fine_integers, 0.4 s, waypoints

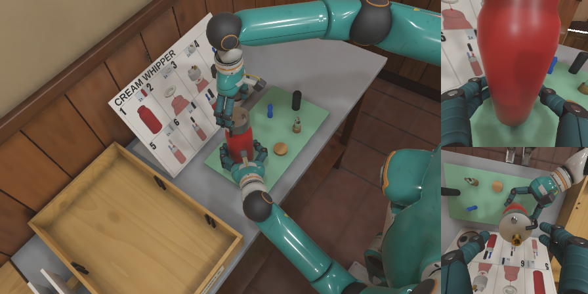R 556 34 236, -1 0 -100, -22 98 1, 83, tips 0 -51 146, 12 49 146, -12 49 146. L 551 38 66, 72 -61 -33, -65 -76 0, 69, tips 0 43 145, 12 -43 147, -12 -44 146. Base. Camera 187 417 892, 42 -35 -84, -77 -63 -12
55563,3423,23611,3474,-31158,-81,8273,0,-5056,14550,1151,4923,14650,-1152,4931,14639,55110,3787,6618,21388,-7889,15128,6893,0,4271,14539,1152,-4282,14652,-1151,-4383,14650,0,0,0

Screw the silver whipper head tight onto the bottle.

55558,3489,23619,16322,-26807,-69,8306,0,-5042,14548,1151,4958,14649,-1152,4967,14637,55098,3798,6627,21389,-7881,15131,5396,0,1106,13759,1151,-1712,14175,-1151,-1810,14264,3,-11,1
